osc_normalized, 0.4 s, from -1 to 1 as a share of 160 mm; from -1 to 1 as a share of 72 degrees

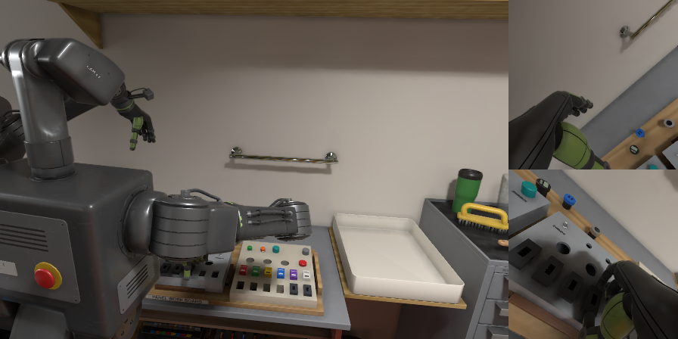R 390 -72 55, 0 -1 -100, 99 13 0, 23, tips 17 21 107, 17 73 108, 6 45 62, -10 42 56, -22 42 51. L 528 149 427, 0 0 -100, -100 0 0, 96, tips 15 12 123, 21 -106 124, 4 -106 125, -13 -107 122, -28 -104 102. Base. Camera -393 -434 681, 93 20 -31, 22 -98 3

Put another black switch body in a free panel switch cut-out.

[0.000, 0.000, 0.000, 0.000, 0.000, 0.000, 0.38, -0.013, -0.047, 0.007, -0.012, 0.052, 0.007, 0.000, 0.000, 0.000, 0.000, 0.000, 0.000, 0.000, 0.000, 0.000, 0.000, 0.000, 0.000, 0.000, 0.000, 0.000, -1.00, 0.000, 0.000, 0.000, 0.000, 0.000, 0.000, 0.000, 0.000, 0.000, 0.000, 0.000, 0.000, 0.000, 0.000, 0.000, 0.000, 0.000, 0.000]
